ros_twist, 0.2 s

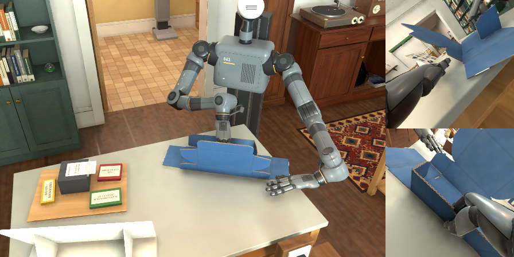R 517 52 818, -6 -2 -100, 95 32 -6, 0, tips 17 39 123, 24 53 123, 6 52 124, -13 49 119. L 672 364 783, 17 -33 -93, -41 83 -38, 26, tips 60 -103 74, 33 -140 100, 6 -151 104, -22 -141 101. Base. Camera 1755 355 1829, -76 -28 -58, -36 93 1

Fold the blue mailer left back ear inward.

right_twist: {linear: {x: 0.000, y: 0.000, z: 0.000}, angular: {x: 0.00, y: 0.00, z: 0.00}}
right_gripper: {position: 0.000}
right_thumb: {thumb_x: 0.000, thumb_y: 0.000, thumb_z: 0.000}
right_index: {index_x: 0.000, index_y: 0.000, index_z: 0.000}
right_middle: {middle_x: 0.000, middle_y: 0.000, middle_z: 0.000}
right_ring: {ring_x: 0.000, ring_y: 0.000, ring_z: 0.000}
left_twist: {linear: {x: 0.000, y: 0.000, z: 0.000}, angular: {x: 0.00, y: 0.00, z: 0.00}}
left_gripper: {position: 0.025}
left_thumb: {thumb_x: 0.000, thumb_y: 0.000, thumb_z: 0.000}
left_index: {index_x: 0.000, index_y: 0.010, index_z: 0.010}
left_middle: {middle_x: 0.000, middle_y: 0.000, middle_z: 0.000}
left_ring: {ring_x: 0.000, ring_y: 0.000, ring_z: 0.000}
cmd_vel: {linear: {x: 0.000, y: 0.000}, angular: {z: 0.00}}
